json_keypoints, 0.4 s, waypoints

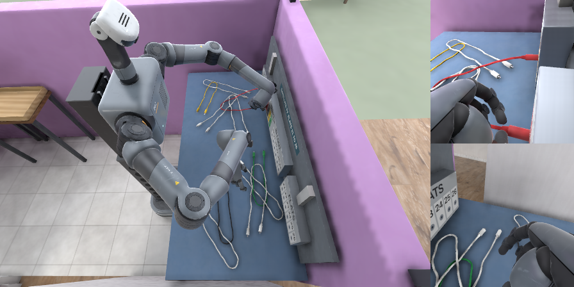R 467 -237 139, 41 -1 -91, -20 -98 -8, 48, tips 17 0 124, 27 86 121, 6 44 75, -13 40 66. L 619 258 67, 44 9 -89, 57 -80 20, 0, tips 17 -34 107, 25 -58 108, 6 -43 70, -13 -40 63. Base. Camera 369 -569 984, -3 53 -85, 100 -1 -4
{"right": {"points": [418.0, -235.8, 248.8, 474.1, -203.9, 142.1, 460.6, -270.5, 136.8], "thumb": [17.1, 0.3, 123.7], "index": [27.2, 86.0, 121.2], "middle": [5.6, 43.9, 75.1], "ring": [-13.1, 40.3, 66.4]}, "left": {"points": [566.3, 247.3, 174.7, 624.7, 250.1, 69.4, 613.3, 266.2, 65.4], "thumb": [16.7, -33.9, 107.4], "index": [24.9, -57.8, 108.5], "middle": [5.6, -43.2, 70.4], "ring": [-13.2, -40.2, 62.6]}, "base": [0.0, 0.0, 0.000]}

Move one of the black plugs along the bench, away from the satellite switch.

{"right": {"points": [406.1, -214.5, 241.9, 459.5, -208.5, 132.5, 441.5, -246.6, 129.8], "thumb": [17.2, 19.2, 107.4], "index": [25.7, 68.9, 108.7], "middle": [5.6, 43.9, 75.0], "ring": [-12.9, 40.4, 66.3]}, "left": {"points": [525.6, 251.2, 211.6, 584.7, 246.6, 106.4, 571.7, 269.5, 101.5], "thumb": [17.6, -29.5, 107.5], "index": [25.3, -62.5, 108.7], "middle": [5.6, -43.5, 74.5], "ring": [-13.4, -39.8, 66.7]}}
